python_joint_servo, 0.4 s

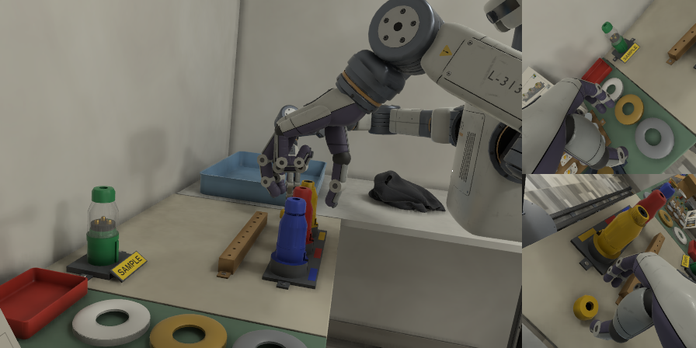R joints 83 60 -88 88 123 -78 -81, 506 -277 859, 0 0 -100, -25 97 0, 58, tips 15 11 125, 24 83 126, 7 83 125, -10 40 66, -21 39 59. L joints 112 95 -86 124 94 -77 16, 416 385 1033, 0 0 -100, -97 26 0, 59, tips 15 -10 124, 24 -84 126, 6 -84 126, -10 -40 66, -21 -39 60. Torso joints 601. Camera 374 938 1171, 17 -96 -21, -98 -20 9
right.servo_j([1.444, 1.045, -1.529, 1.542, 2.144, -1.367, -1.416])
right.gripper.move(0.058)
right.move_thumb(0.015, 0.011, 0.125)
right.move_index(0.024, 0.083, 0.126)
right.move_middle(0.007, 0.083, 0.125)
right.move_ring(-0.010, 0.040, 0.066)
right.move_little(-0.021, 0.039, 0.059)
left.servo_j([1.960, 1.658, -1.493, 2.165, 1.640, -1.352, 0.275])
left.gripper.move(0.059)
left.move_thumb(0.015, -0.010, 0.124)
left.move_index(0.024, -0.084, 0.126)
left.move_middle(0.006, -0.084, 0.126)
left.move_ring(-0.010, -0.040, 0.066)
left.move_little(-0.021, -0.039, 0.060)
torso.move(0.601)

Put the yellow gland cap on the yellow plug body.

right.servo_j([1.406, 1.038, -1.531, 1.529, 2.132, -1.345, -1.447])
right.move_thumb(0.015, 0.010, 0.125)
right.move_index(0.024, 0.084, 0.126)
right.move_middle(0.007, 0.084, 0.125)
